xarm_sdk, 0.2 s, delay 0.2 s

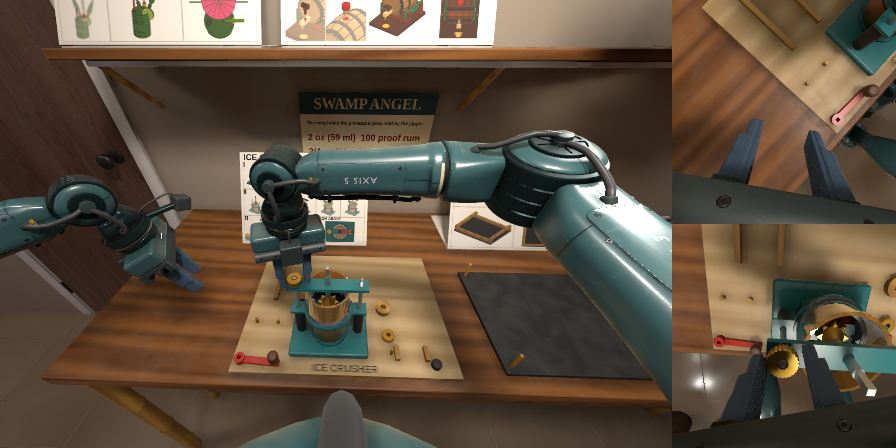R 408 84 202, -1 0 -100, 28 -96 -1, 34. L 422 288 184, 17 -30 -94, -87 -49 0, 41. Base. Camera 116 2 550, 80 2 -61, 2 -100 0
right.set_servo_cartesian([407.8, 84.4, 202.3, -179.7, 0.3, 16.5])
right.set_gripper_position(265)
left.set_servo_cartesian([422.3, 287.9, 183.7, -180.0, -20.0, -60.6])
left.set_gripper_position(313)
base.move(0.0, 0.0, 0.0)

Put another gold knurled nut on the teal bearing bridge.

right.set_servo_cartesian([407.3, 84.6, 201.6, -179.5, 0.0, 66.5])
left.set_servo_cartesian([422.3, 288.0, 183.7, -180.0, -20.0, -60.6])
base.move(-0.1, 0.0, 0.0)
